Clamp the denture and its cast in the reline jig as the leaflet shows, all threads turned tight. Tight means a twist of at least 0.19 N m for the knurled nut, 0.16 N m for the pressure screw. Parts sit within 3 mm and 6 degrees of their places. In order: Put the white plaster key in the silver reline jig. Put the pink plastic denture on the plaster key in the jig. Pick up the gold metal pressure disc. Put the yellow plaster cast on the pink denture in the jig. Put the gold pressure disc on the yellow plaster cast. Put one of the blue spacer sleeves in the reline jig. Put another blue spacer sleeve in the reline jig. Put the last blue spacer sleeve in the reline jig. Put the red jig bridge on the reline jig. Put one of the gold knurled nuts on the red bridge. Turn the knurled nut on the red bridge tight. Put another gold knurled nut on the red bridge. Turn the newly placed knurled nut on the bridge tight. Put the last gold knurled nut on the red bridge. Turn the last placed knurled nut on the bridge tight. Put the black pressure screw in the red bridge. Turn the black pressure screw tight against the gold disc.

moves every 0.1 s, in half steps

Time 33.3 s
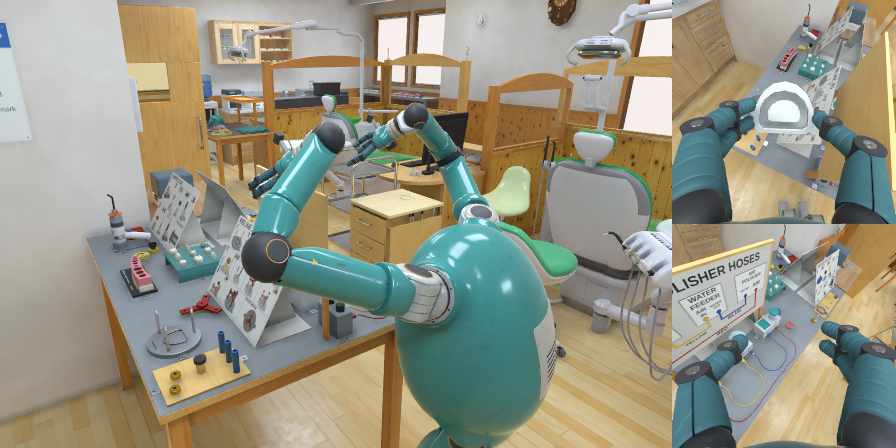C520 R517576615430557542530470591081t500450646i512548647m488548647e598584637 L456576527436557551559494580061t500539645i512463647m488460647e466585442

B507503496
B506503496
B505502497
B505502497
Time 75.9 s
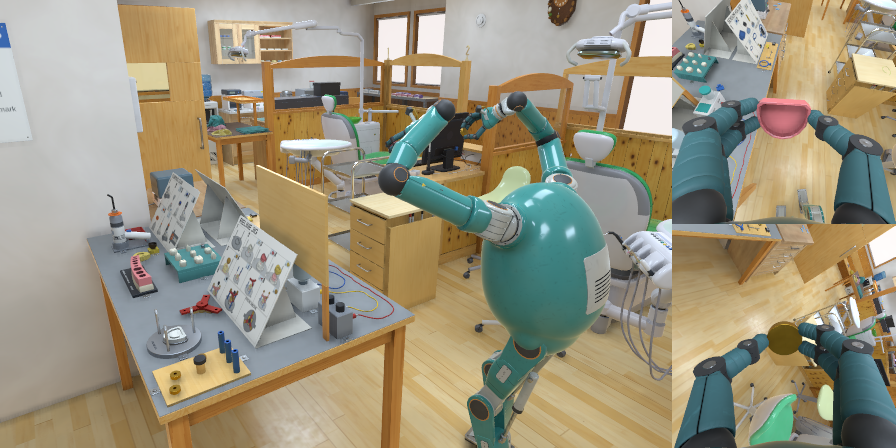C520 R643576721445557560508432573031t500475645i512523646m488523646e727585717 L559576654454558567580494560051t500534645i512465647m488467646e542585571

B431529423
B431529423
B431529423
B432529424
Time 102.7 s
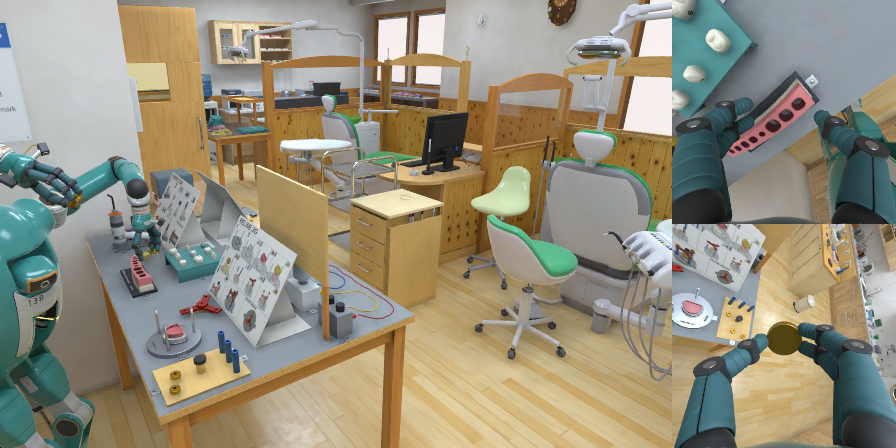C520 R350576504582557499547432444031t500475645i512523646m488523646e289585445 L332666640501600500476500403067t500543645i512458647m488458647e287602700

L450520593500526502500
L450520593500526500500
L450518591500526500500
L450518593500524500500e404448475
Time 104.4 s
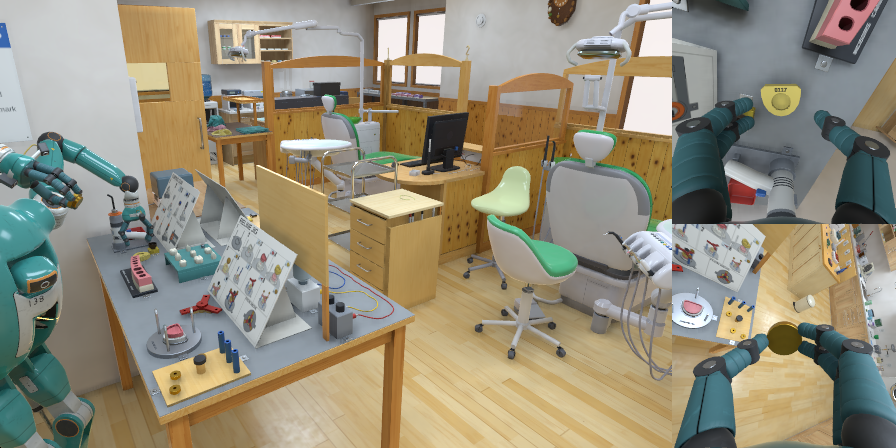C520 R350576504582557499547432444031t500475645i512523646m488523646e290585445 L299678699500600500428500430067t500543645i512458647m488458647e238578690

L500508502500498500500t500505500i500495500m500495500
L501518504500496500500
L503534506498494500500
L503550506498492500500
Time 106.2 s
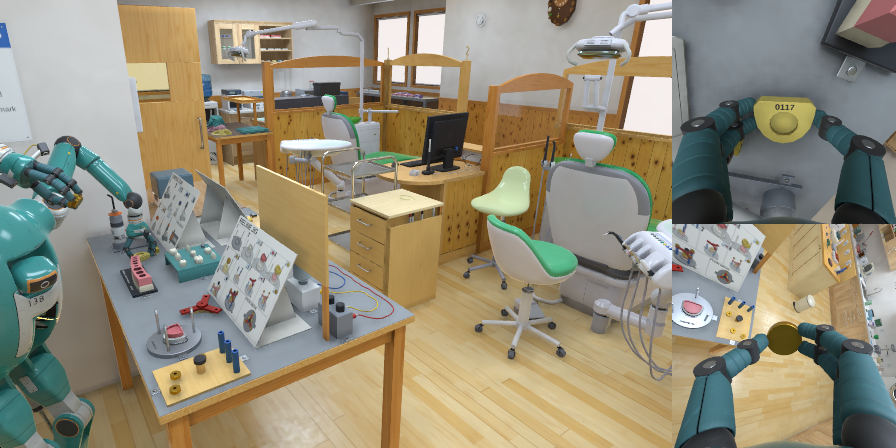C520 R350576504582557499547432444031t500475645i512523646m488523646e290585445 L300696700500600500432500427059t500539646i512462647m488464647e249583696

Lt500488498i500509498m500506499
hold
L500490500t500485497i500513498m500510498
L500472500
L504446497500498498500i500513498
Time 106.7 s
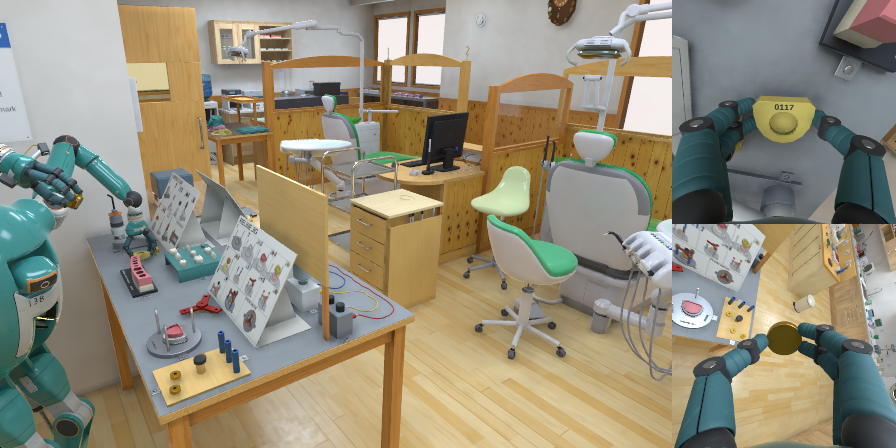C520 R350576504582558499547432444031t500475645i512523646m488523646e290585445 L300693700500600500432500427057t500538645i512462647m488464646e247582695

L508422490499498496500m500510499e451482478
Rt500512496i500493498m500493498 L520410476499496494500e449484477
L535410457498492488500e460488479
L550426440495488485500e477494486
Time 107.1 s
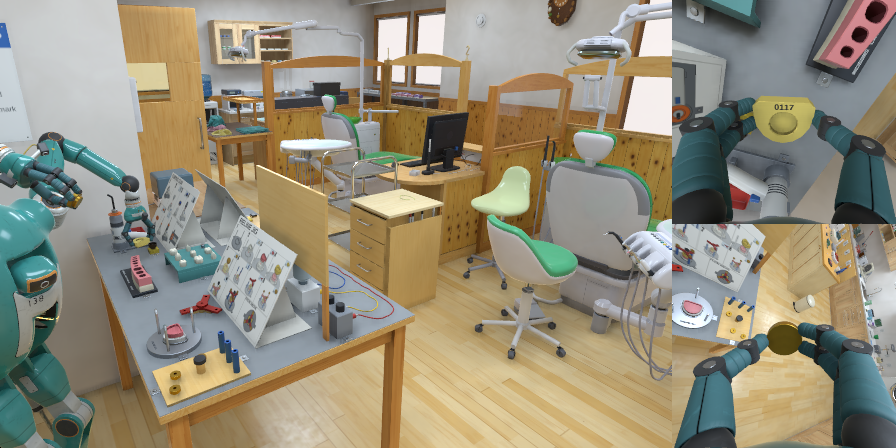C520 R350576504582558499547432444031t500475645i512523646m488523646e289585445 L304675694505600499435503424057t500537645i512462647m488464647e237578690

L562448426492486481500e496500499
L568468416492484479500e514504508
L571478412492484477500e525506514
L571486410489484476500e538510517
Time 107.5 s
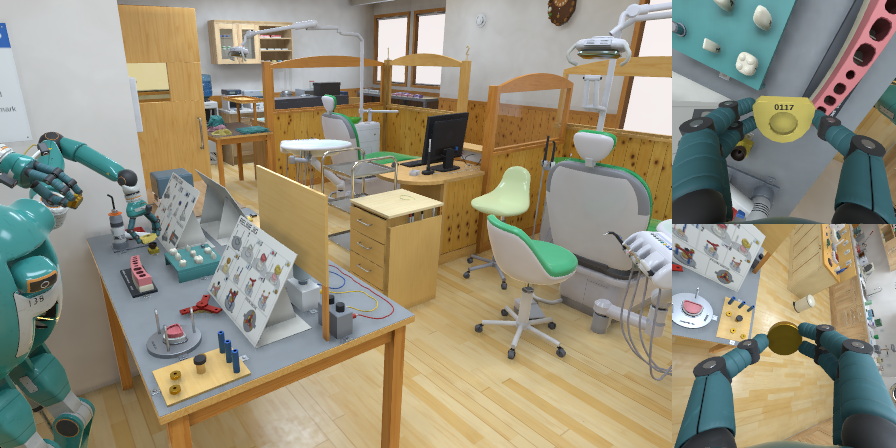C520 R350576504582558499547432444031t500475645i512523646m488523646e290585445 L319667677521598496445508417057t500537645i512462647m488464647e240579691

L573486411489484476500
L573486411487484476500
L571488410487484476500
L571486410488484478500
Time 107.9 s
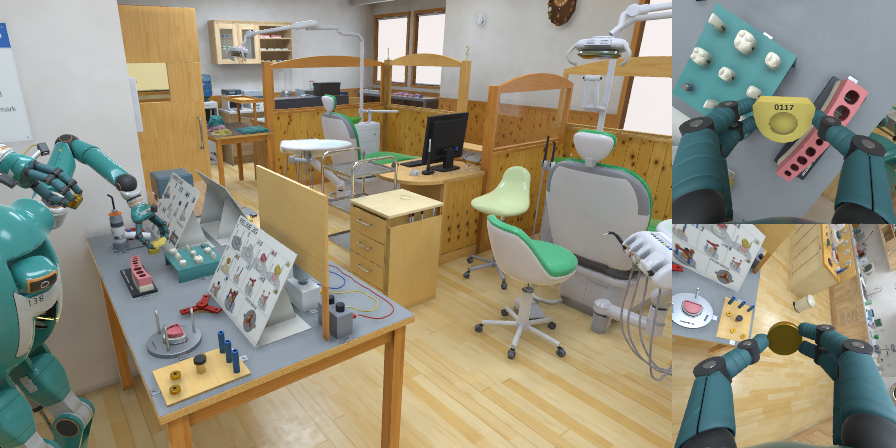C520 R350576504582558499547432444031t500475645i512523646m488523646e289585445 L335664658539592492456510411057t500537645i512462647m488464647e252582696

L571486410486484478500
L571488410486484478500
L570488408487484482500
L568488406485482486500
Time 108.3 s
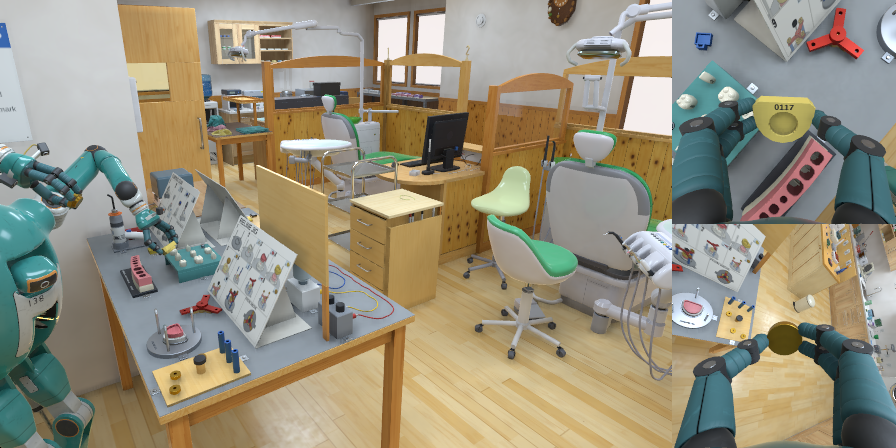C520 R350576504582557499547432444031t500475645i512523646m488523646e289585445 L351661638553584489468507405057t500537645i512462647m488464647e275596701

Re502500500 L565490403484480489500e637586481
L561494399484480493500e639580460
L558494398486480499500e637572438
L554498395485478505500e628560422
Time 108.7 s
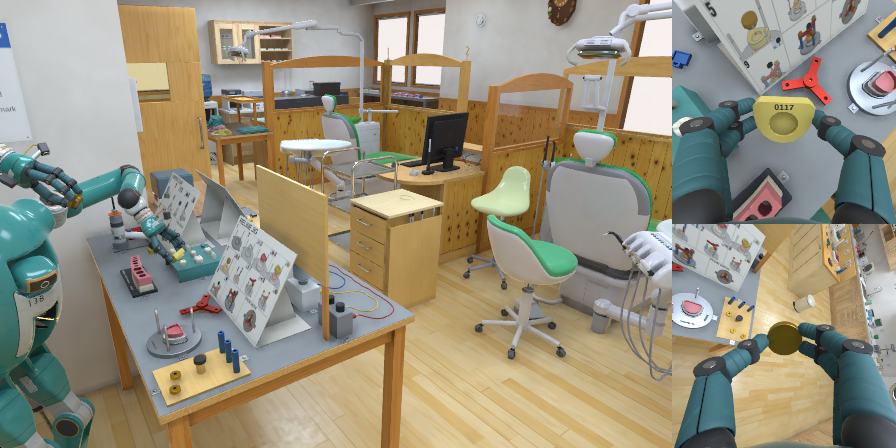C520 R350576504582558499547432444031t500475645i512523646m488523646e290585445 L365659616558580488483497401057t500537645i512462647m488464647e305614693

L549498393485478509500
L545502390486476513500
L541506389487474519500
L534508386489472527500
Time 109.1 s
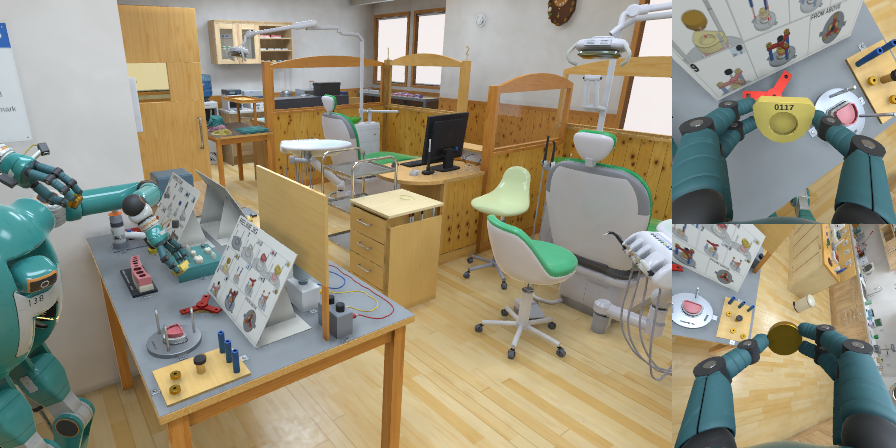C520 R350576504582558499547432444031t500475645i512523646m488523646e290585445 L375660593552585489503486401057t500537645i512462647m488464647e328622670

L530510385490468532500
L524512386493466538500
L518514387497464541500
L511516394500466543500
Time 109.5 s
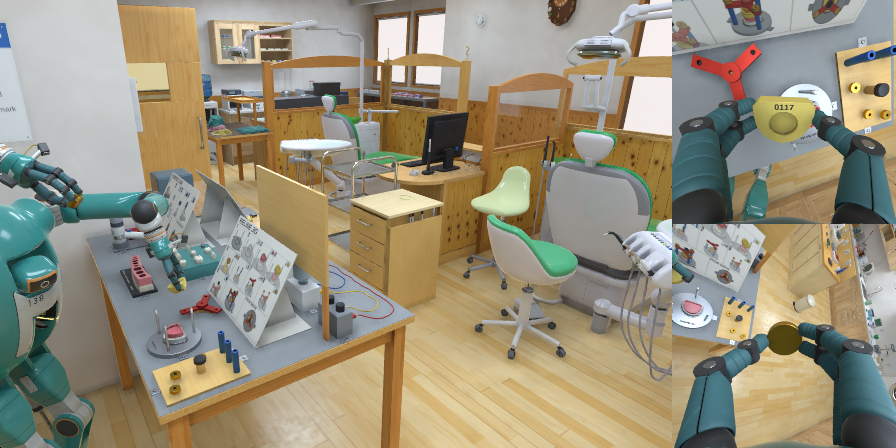C520 R350576504582558499547432444031t500475645i512523646m488523646e290585445 L380663568527596495532486406057t500537645i512462647m488464647e341623640

L506518409503468540500
L504514432504474532500
L502508457502482520500
L500506478500490512500
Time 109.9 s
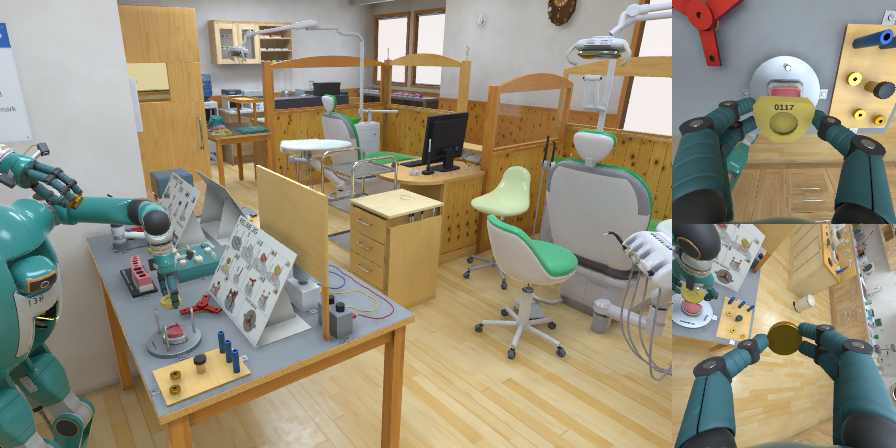C520 R350576504582558499547432444031t500475645i512523646m488523646e290585445 L380666552503600500551498414057t500537645i512462647m488464647e342622616

L500504490501496506500
L501500496
hold
hold
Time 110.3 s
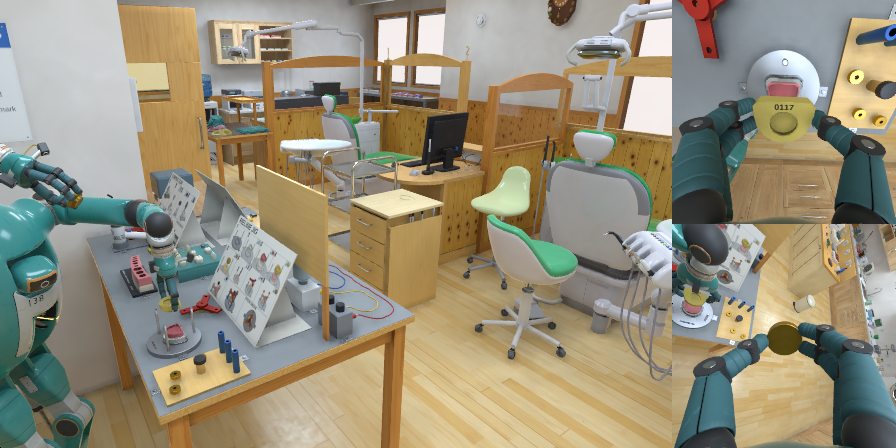C520 R350576504582557499547432444031t500475645i512523646m488523646e289585445 L380667551500600501553500415057t500537645i512462647m488464647e341622613

hold
L500512500
L500526500
L500542500498500502500
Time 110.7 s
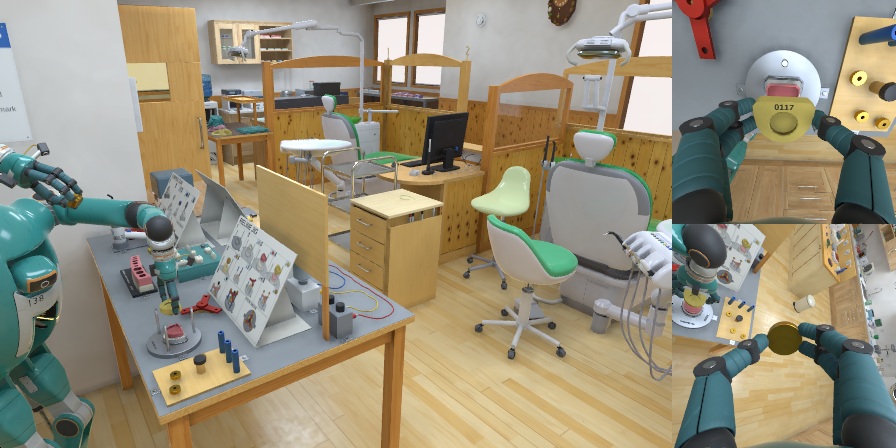C520 R350576504582558499547432444031t500475645i512523646m488523646e289585445 L380671551501600500553500415057t500537645i512462647m488464647e341623613

L500554500
L498556500500502500500
L498548500500502500500
L500532500
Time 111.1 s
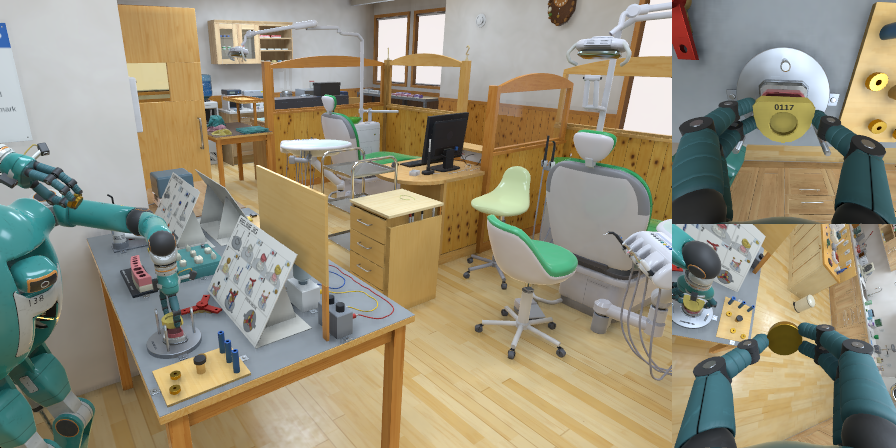C520 R350576504582557499547432444031t500475645i512523646m488523646e289585445 L380682551500600500552500415057t500537645i512462647m488464647e341629614

L500520500
L500508500
L500504500
hold
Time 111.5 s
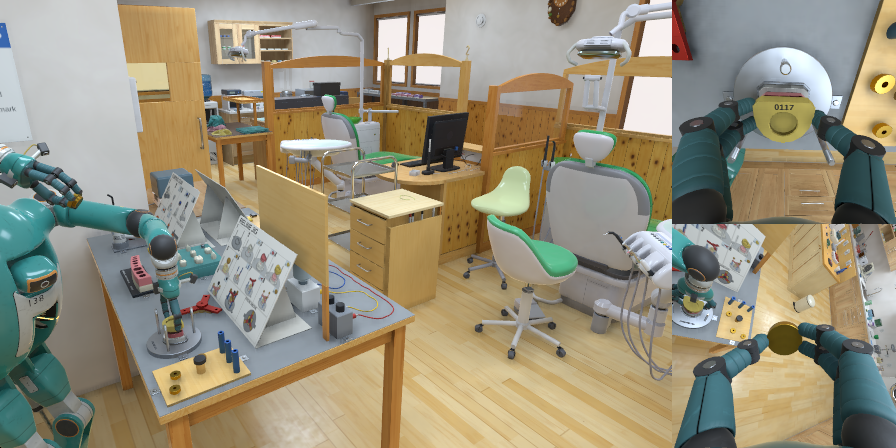C520 R350576504582557499547432444031t500475645i512523646m488523646e289585445 L380684551500600500552500415057t500537645i512462647m488464647e341631614

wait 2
L498502500
L498506500
L498508500
L500508500
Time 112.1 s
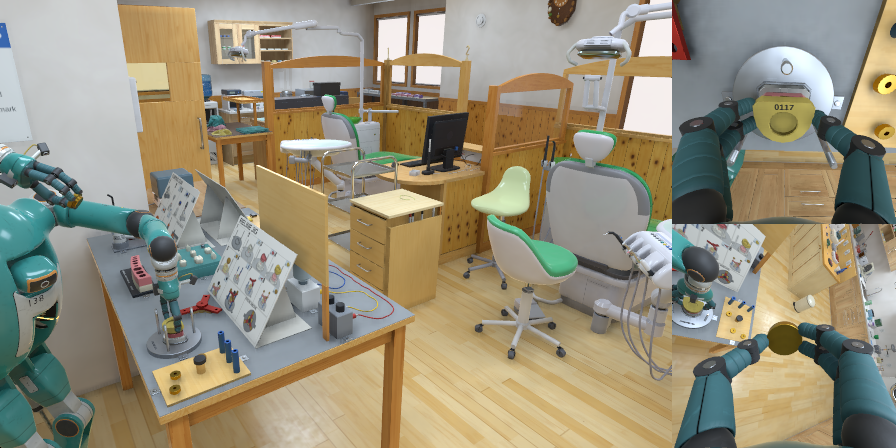C520 R350576504582557499547432444031t500475645i512523646m488523646e289585445 L380685551500600500552500415057t500537645i512462647m488464647e341631614

L500510500
L500510500
L500508500
hold
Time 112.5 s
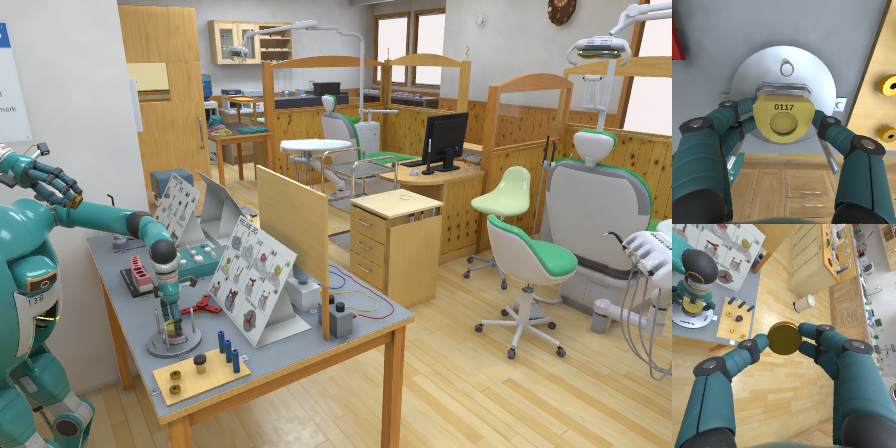C520 R350576504582557499547432444031t500475645i512523646m488523646e289585445 L380687551500600500552500415057t500537645i512462647m488464647e340632614

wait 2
Lt500493499i500507499m500505499
Lt500501500i500501500m500501500
Lt500501500i500498500m500498500
Lt500502500i500497500m500497500
Lt500503500i500496500m500496500
Lt500507500i500494500m500493500
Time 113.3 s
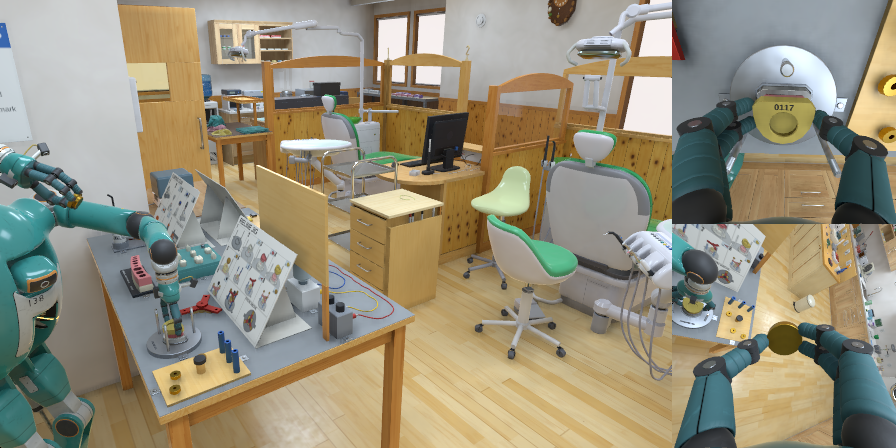C520 R350576504582558499547432444031t500475645i512523646m488523646e289585445 L380687551500600500552500415063t500540645i512459647m488462647e340633614

Lt500506500i500496500
Lt500504500
Lt500501500
hold
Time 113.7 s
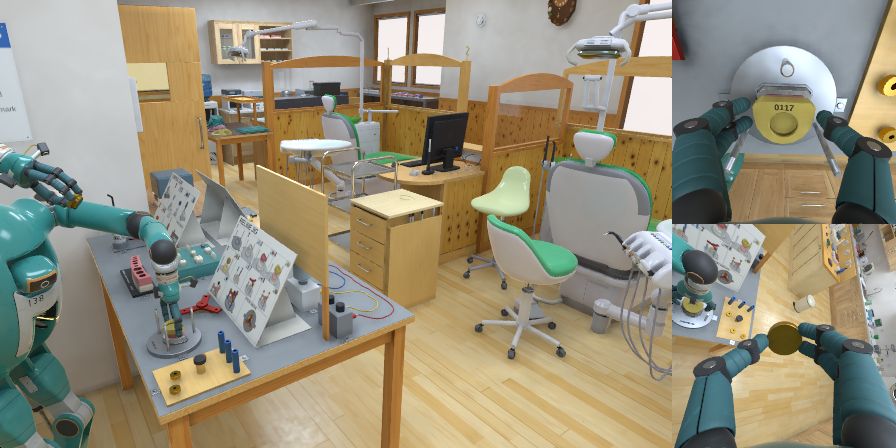C520 R350576504582557499547432444031t500475645i512523646m488523646e289585445 L380687551500600500552500415073t500546645i512456647m488456647e340633614

R502506500498498500500 L500486500
R504516501496496501500 L500464500
R508532501492494499500 L500432500
R512546500488492500500 L498400500
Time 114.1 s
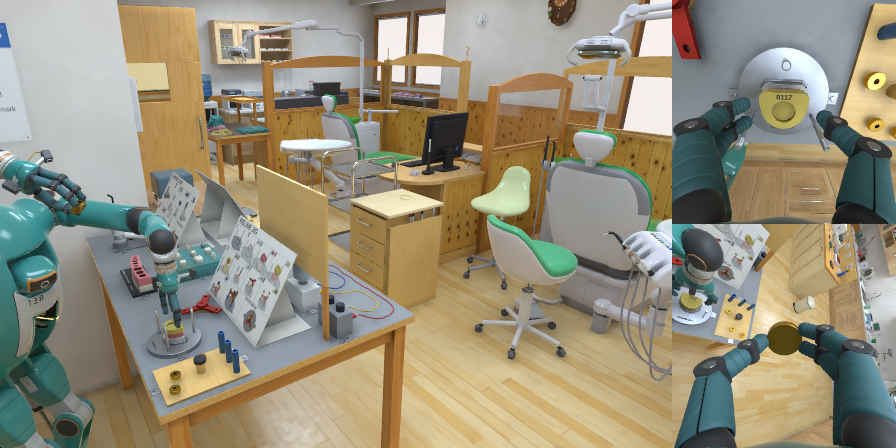C520 R351581504582557499549429449031t500475645i512523646m488523646e289587444 L380677551500600500552500415073t500546645i512455647m488456647e341628614

R516554499484490501500 L498384513499504494500
R516556501484490501500 L495386529499508486500
R516558501486490501500 L492400554500516478500e504438579
R514556501486488501500 L486416578498522468500
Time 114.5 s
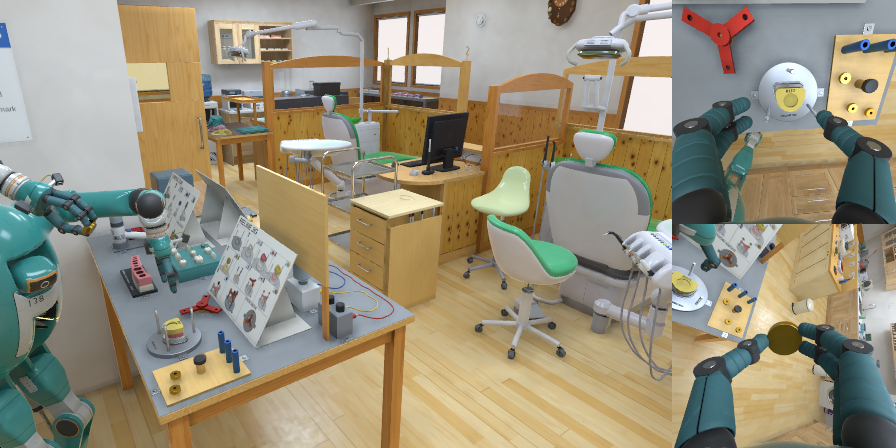C520 R355593504582558499553424461031t500475645i512523646m488523646e288592441 L379653559513599498544493411073t500546645i512455647m488456647e342615623

R514554501486488499500 L483432595499526460500
R515554503484490499500 L482438603502530455500
R514556501484490501500 L481442605505530452500
R516556501486490501500e497516494 L481444605507528452500
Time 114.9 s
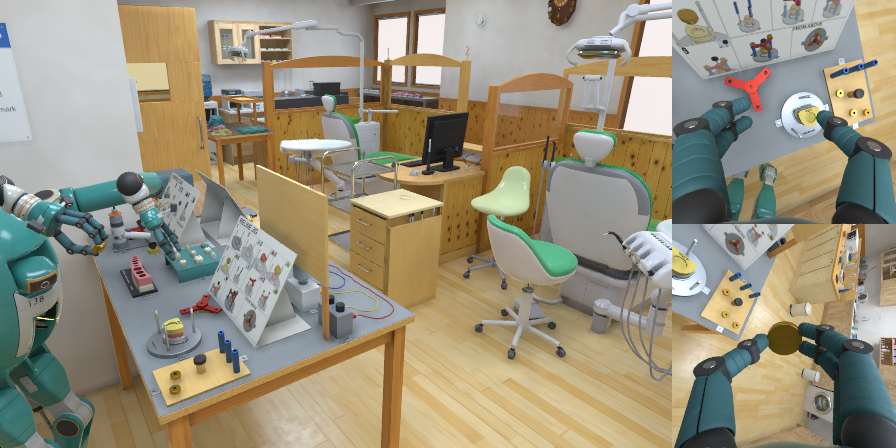C520 R359606504582557499555421475031t500475645i512523646m488523646e288597439 L376639581547588494519483403073t500546645i512455647m488456647e337608652

R516556501486490501500e497516492 L481444605509528452500
R514556501484488501500e499518494 L483444605511526451500
R514554501486490501500 L484448599512522455500e416492609
R512544500488492500500 L487456582513518461500e419496588
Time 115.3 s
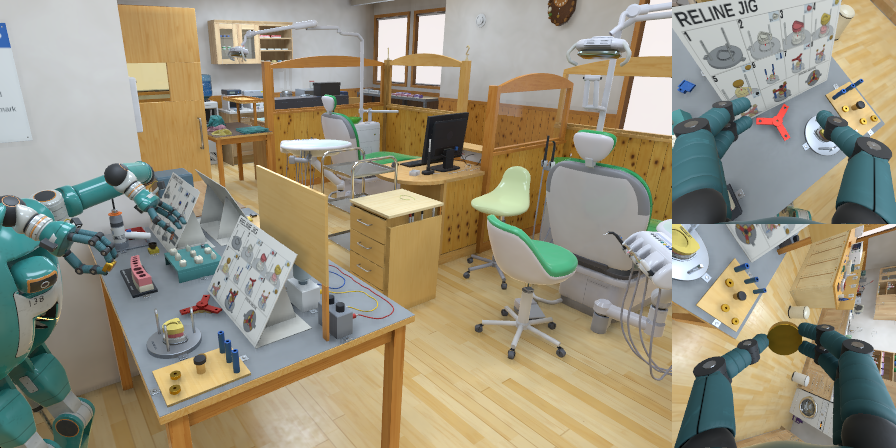C520 R362618504582557499557419488031t500475645i512523646m488523646e287601438 L373627603573567490496489401073t500546645i512455647m488456647e321605678

R508534501490494500500 L489466563511512470500e429494566
R506522499494496501500 L493476542509508480500
R504516499 L496490525504504489500
R502504500498498500500
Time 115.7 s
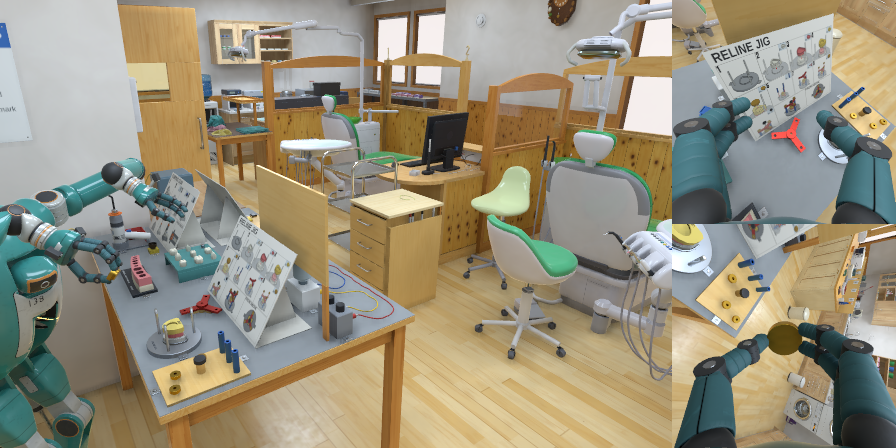C520 R363622504582558498557418492031t500475645i512523646m488523646e288603437 L371622611581557489490495401073t500546645i512455647m488456647e308604689

L500500502
L500500500500500500500
hold
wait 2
B504499508
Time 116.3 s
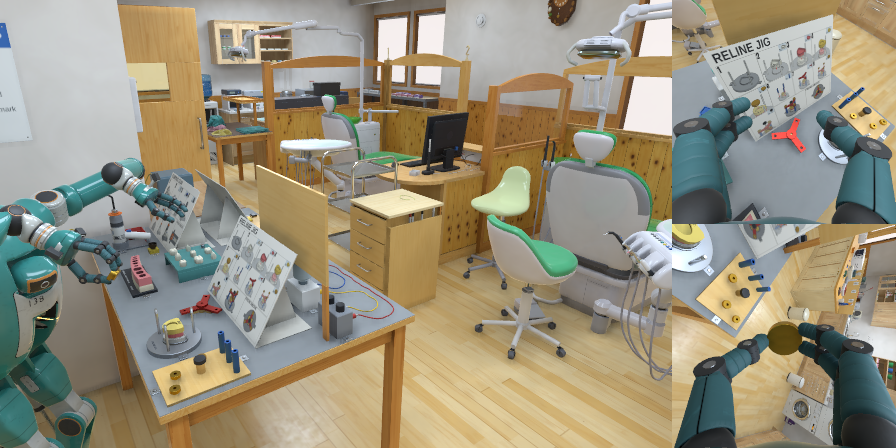C520 R363622504582558499557418493031t500475645i512523646m488523646e288603437 L371622611581557489490495401073t500546645i512455647m488456647e308604689

B511498524
B520496541
B527495554
B531494562
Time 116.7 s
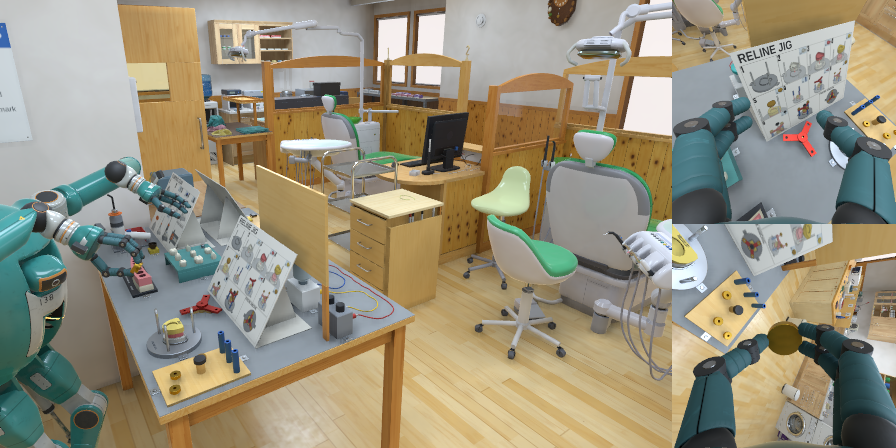C520 R377622516581558507558418500031t500475645i512523646m488523646e309603441 L373622623582557498501495400073t500546645i512455647m488456647e302604693

B532494566
B530495563
B526495554
B520496541
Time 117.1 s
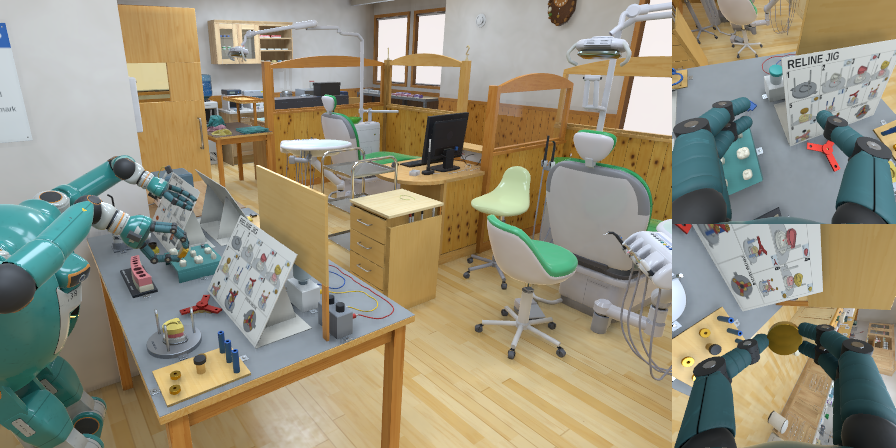C520 R397622538578558522557419510031t500475645i512523646m488523646e345603452 L374622643581557513519495402073t500546645i512455647m488456647e290604699

B511498525
R496498499502500498500
hold
hold
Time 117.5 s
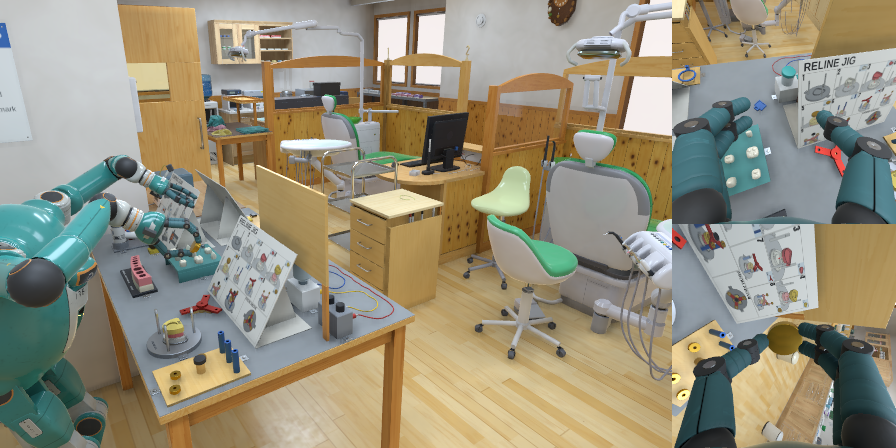C520 R401622544578557526556418512031t500475645i512523646m488523646e352603455 L373622648580557516524495403073t500546645i512455647m488456647e287604700

hold
R504502499
hold
hold
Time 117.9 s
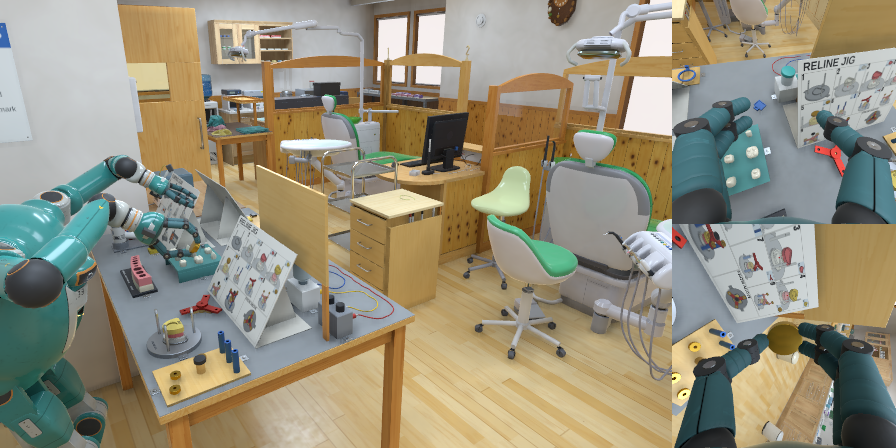C520 R401622544578557526556418512031t500475645i512523646m488523646e352603455 L373622647580557516523495403073t500546645i512455647m488456647e287604700

R488518502503506514500
R481540506507512529500
R472566511510522545500
R462584513509530557500
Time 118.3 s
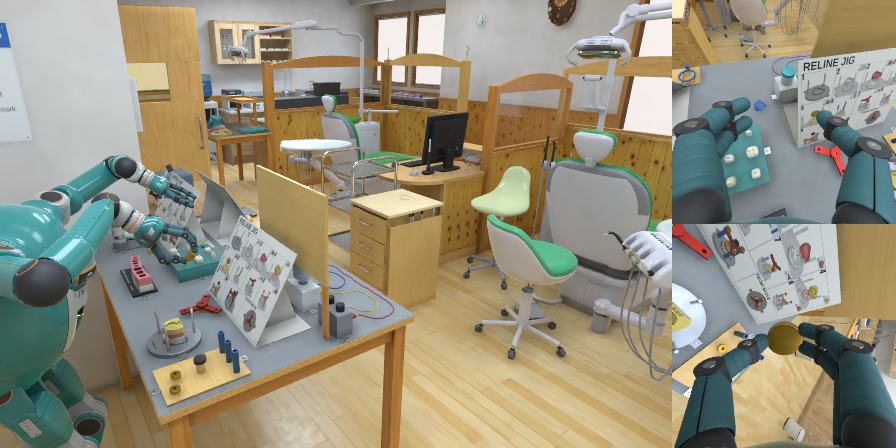C520 R397631545567570522572430503031t500475645i512523646m488523646e356605459 L373622647580557516524495403073t500546645i512455647m488456647e287604700

R456592516508536564500
R456592516503538562500
R458594516499540561500e535532548
R460592515496542558500e531534545
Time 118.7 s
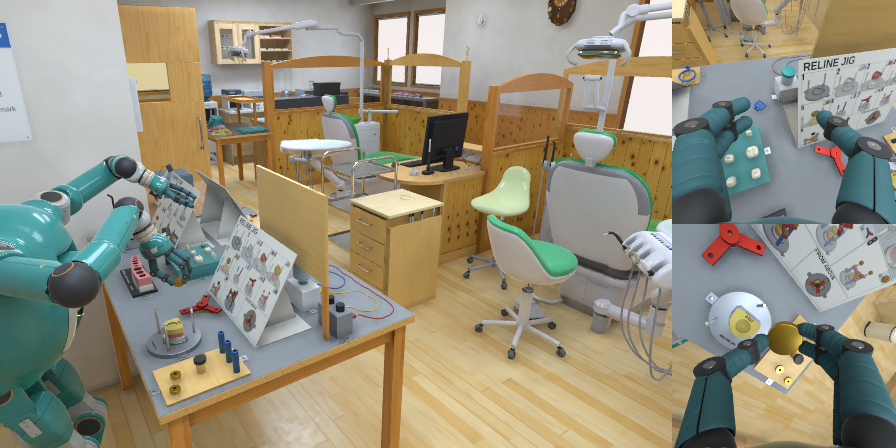C520 R388649547538592512592465481031t500475645i512523646m488523646e364612469 L373622647580557516524495403073t500546645i512455647m488456647e287604700

R464580513495538550500
R469566510493532540500
R479542506493522526500
R489526504495512515500
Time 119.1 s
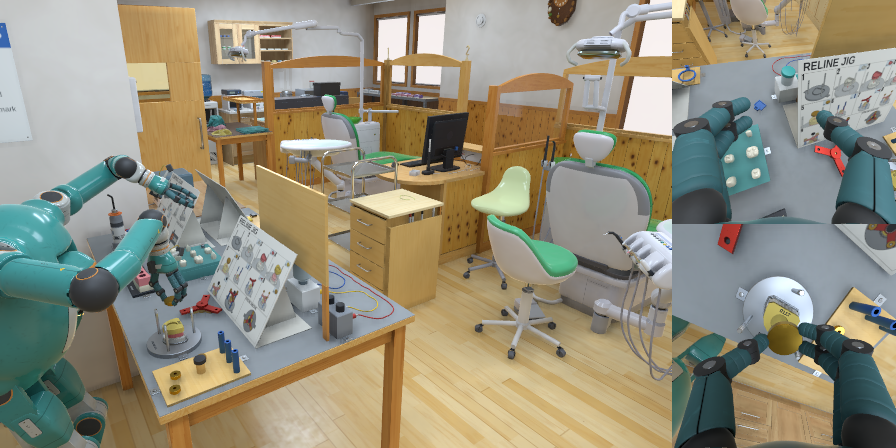C520 R379666550504600501590496456031t500475645i512523646m488523646e368618476 L373622647580557516524495403073t500546645i512455647m488456647e287604700

R494512503499504508500
R498506500501502504500
hold
hold
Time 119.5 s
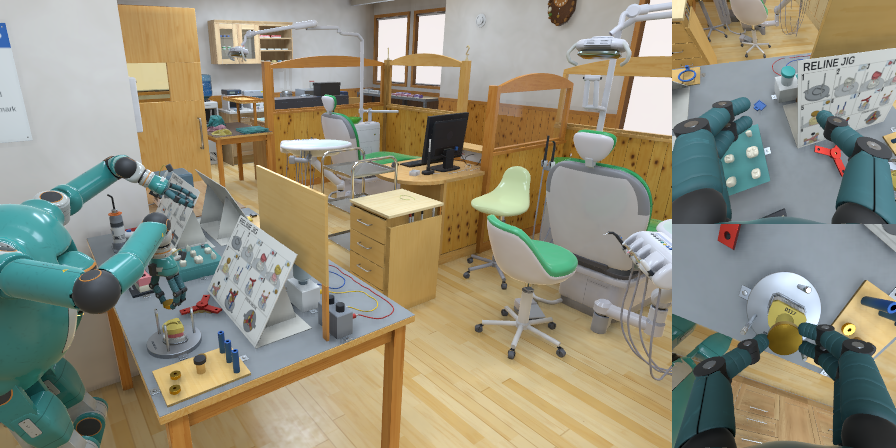C520 R378668550500600500589500454031t500475645i512523646m488523646e369620477 L373622647580557516523495403073t500546645i512455647m488456647e287604700

hold
R498514498
R497532496
R499548494
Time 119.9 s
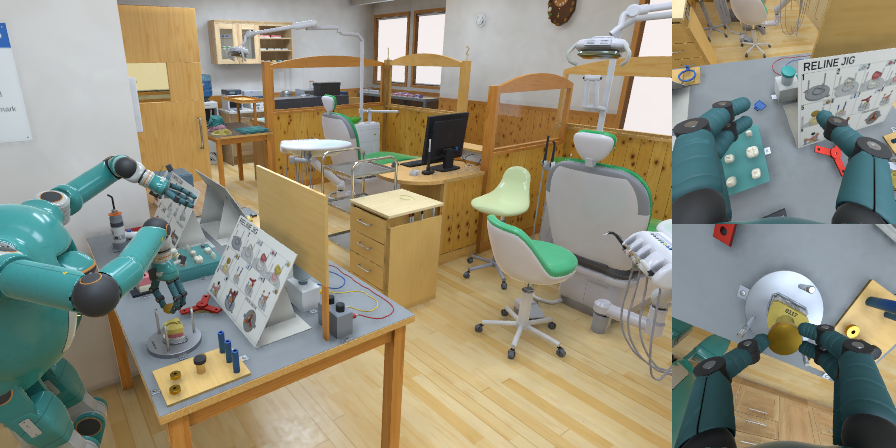C520 R378673550500600500589500454031t500475645i512523646m488523646e368622476 L373622647580557516524495403073t500546645i512455647m488456647e287604700

R499554496
R498542498
R498524500
R500512500
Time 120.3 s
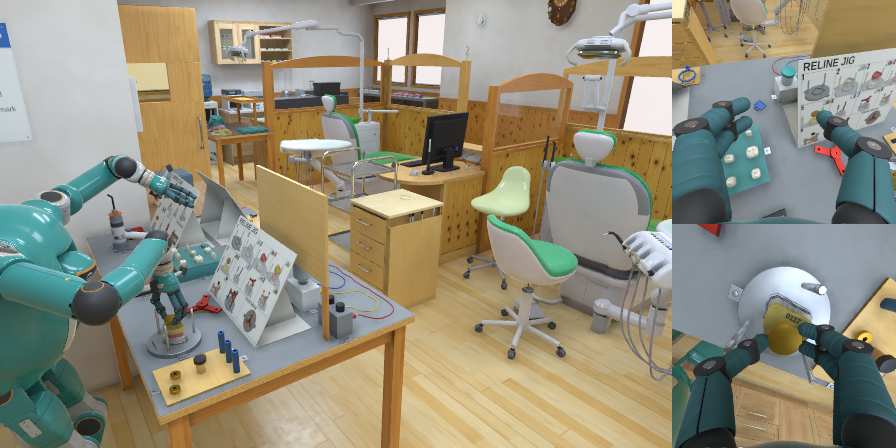C520 R378681549500600500589500454031t500475645i512523646m488523646e368626475 L373622647580557516523495403073t500546645i512455647m488456647e287604700

R500506500
R500502500
hold
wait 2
R500500498
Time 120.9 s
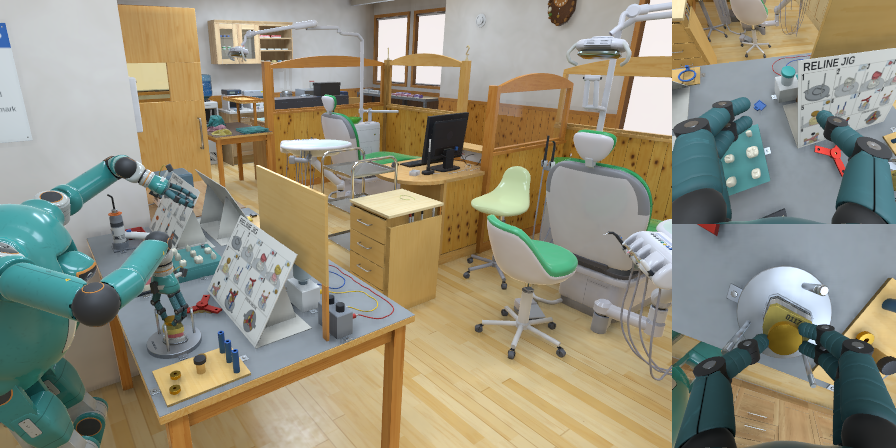C520 R378681549500600500589500454031t500475645i512523646m488523646e368627475 L373622647580557516524495403073t500546645i512455647m488456647e287604700

R500502498
R502504498
R500504500
R500506500
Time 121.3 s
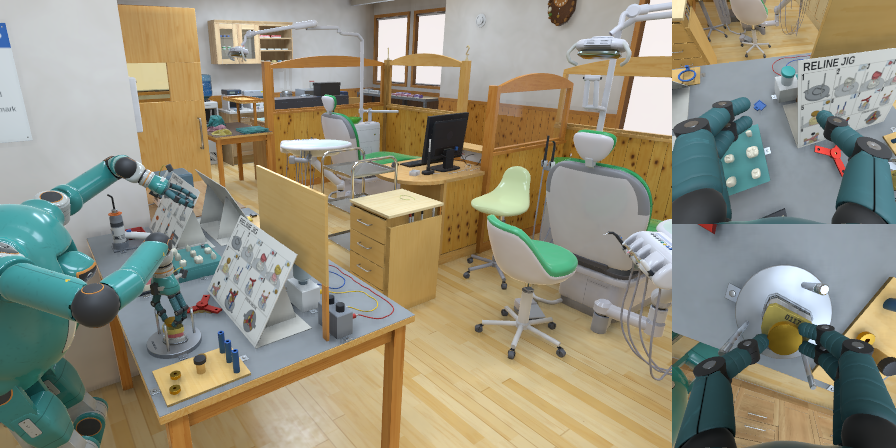C520 R378682549500600500589500454031t500475645i512523646m488523646e368627475 L373622647580557516524495403073t500546645i512455647m488456647e287604700

R500508500
R500508500
R500506500
hold
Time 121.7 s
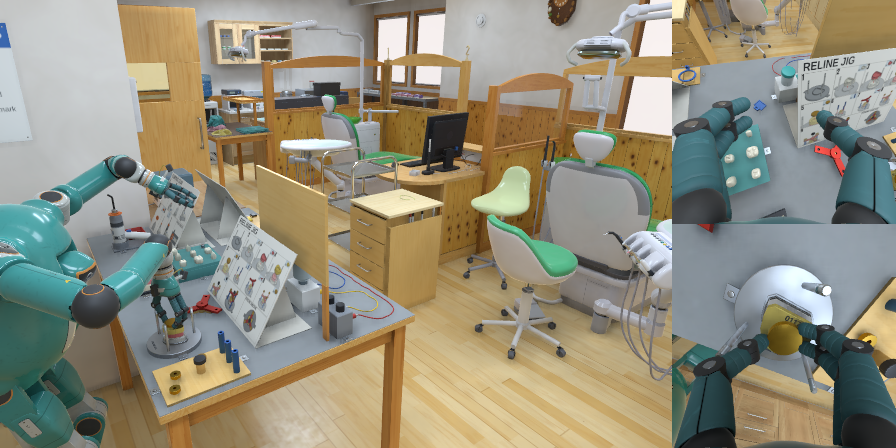C520 R378683549501600500589499454031t500475645i512523646m488523646e368628475 L373622647580557516523495403073t500546645i512455647m488456647e287604700

R500498500
hold
R500500500
hold
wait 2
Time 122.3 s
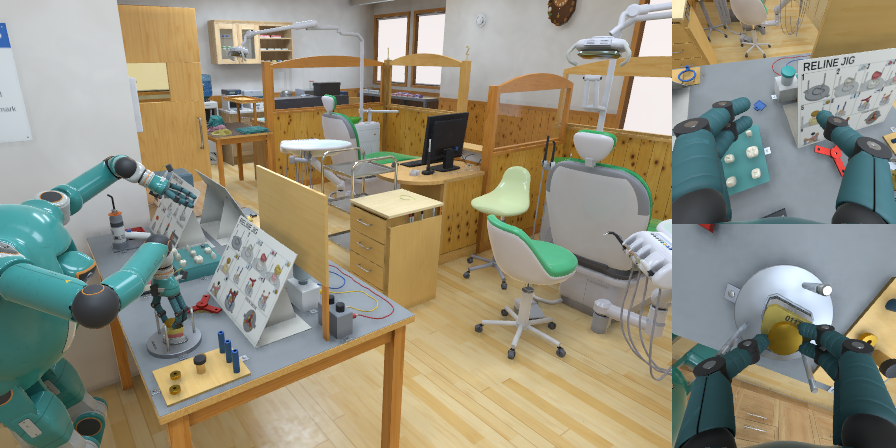C520 R378683549500600500589500454031t500475645i512523646m488523646e368628475 L373622647580557516523495403073t500546645i512455647m488456647e287604700

Rt500506498i500495499m500496499
Rt500501500i500499500m500499500
Rt500499500i500501500m500501500
Rt500498500i500503500m500503500
Rt500497500i500504500m500504500
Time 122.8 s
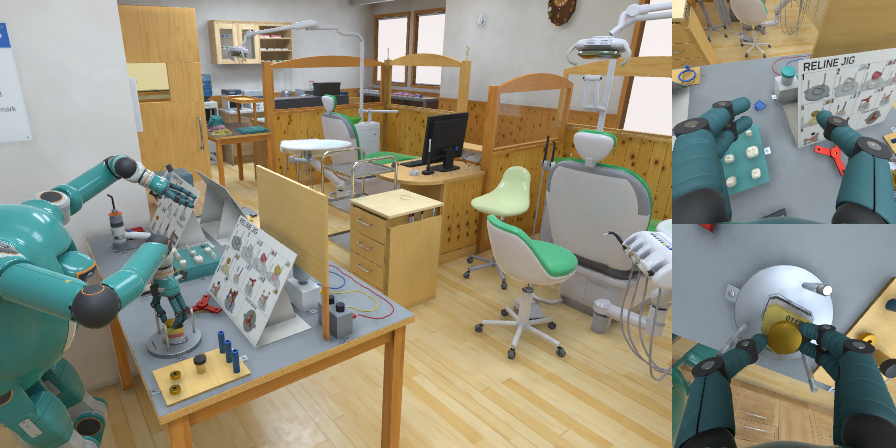C520 R378683549500600500589500454035t500473645i512525646m488525646e368628475 L373622647580557516524495403073t500546645i512455647m488456647e287604700

Rt500494500i500507500m500507500
hold
Ri500505500
hold
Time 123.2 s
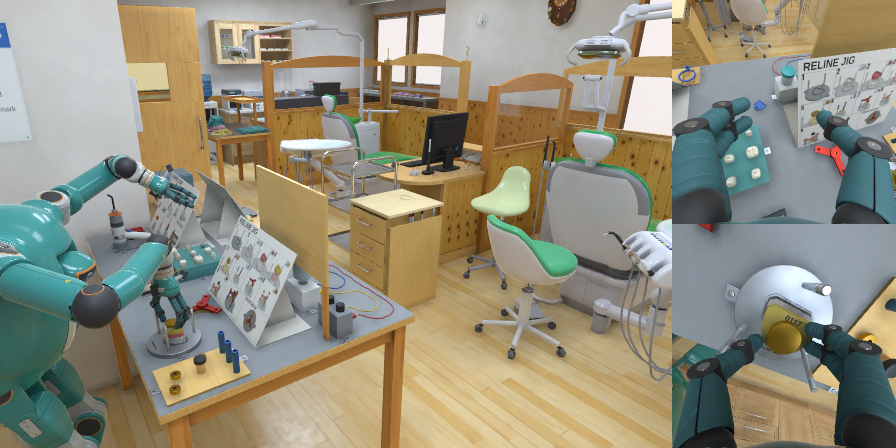C520 R378683549500600500589500454046t500468645i512531646m488531646e368628475 L373622647580557516524495403073t500546645i512455647m488456647e287604700

hold
R500490500
R500470500t500498500
R500440500498502500500t500499500
R502414500
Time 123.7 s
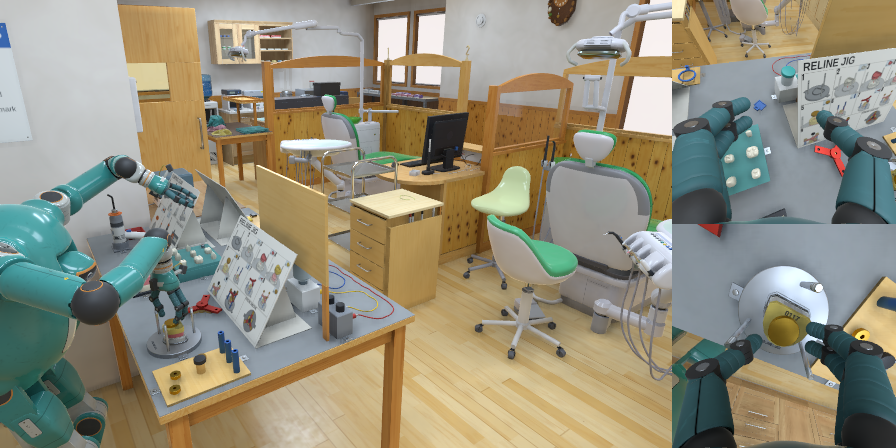C520 R378677549500600500588500453048t500467645i512532646m488531646e368624475 L373622647580557516523495403073t500546645i512455647m488456647e287604700

R521412492500516500500
R553440480500544500500
R580480471500564502500
R594514468502574502500
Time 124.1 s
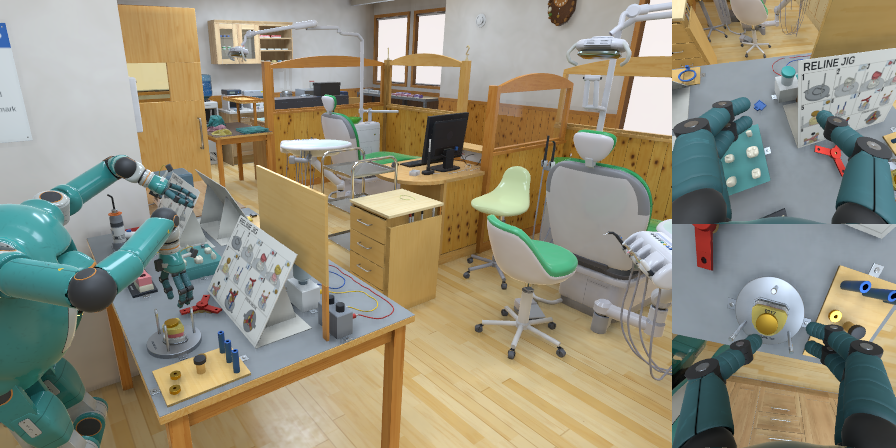C520 R388664545499600500572500431048t500467645i512532646m488531646e368618475 L373622647580557516524495403073t500546645i512455647m488456647e287604700

R600536467502578500500
R600540467500578498500
R590538469500572498500
R577534474500562498500e505508513
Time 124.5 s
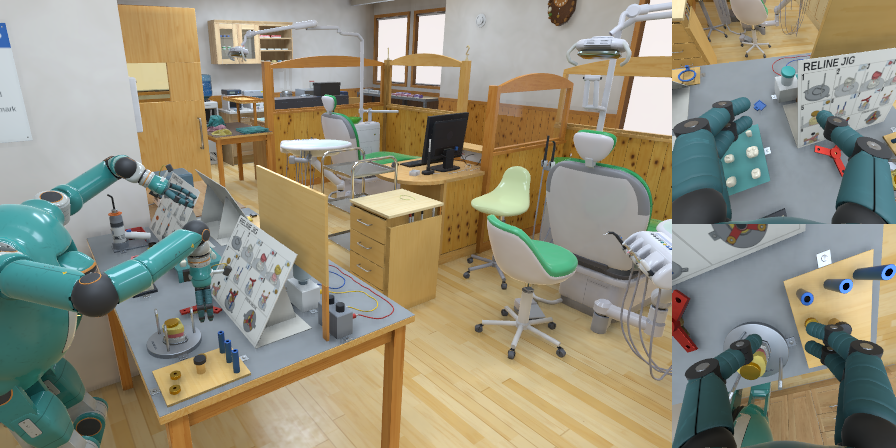C520 R408671538499600500523501403048t500467645i512532646m488531646e368622476 L373622647580557516524495403073t500546645i512455647m488456647e287604700

R559526479500548498500
R540516486500532498500
R523512492500518498500
R512504498500508498500
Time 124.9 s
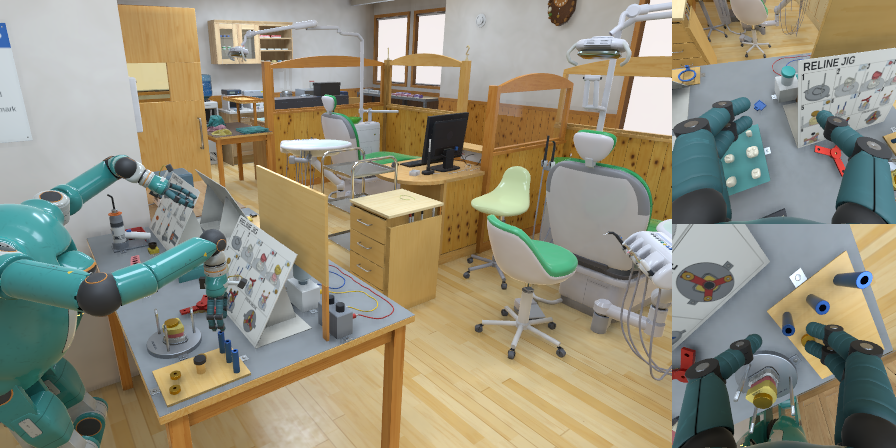C520 R418676535499600500496500400048t500467645i512532646m488531646e369623479 L373622647580557516524495403073t500546645i512455647m488456647e287604700

hold
hold
R498500500
hold
